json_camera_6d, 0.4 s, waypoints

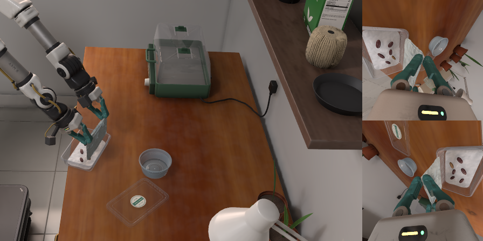R -293 59 1438, 55 65 52, -81 27 52, 1. L -258 -19 1534, 50 78 37, 81 -28 -51, 1. Camera 1141, 9 -75 -65
{"right": {"position": [-0.293, 0.059, 1.438], "rotation": [-0.196, 0.705, -0.681, -0.813, 0.272, 0.516], "gripper": 0.001}, "left": {"position": [-0.258, -0.019, 1.534], "rotation": [0.299, -0.557, 0.775, 0.814, -0.275, -0.512], "gripper": 0.001}}

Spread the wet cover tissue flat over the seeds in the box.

{"right": {"position": [-0.293, 0.059, 1.437], "rotation": [-0.186, 0.707, -0.683, -0.815, 0.278, 0.509], "gripper": 0.000}, "left": {"position": [-0.257, -0.020, 1.533], "rotation": [0.293, -0.554, 0.779, 0.813, -0.284, -0.508], "gripper": 0.000}}
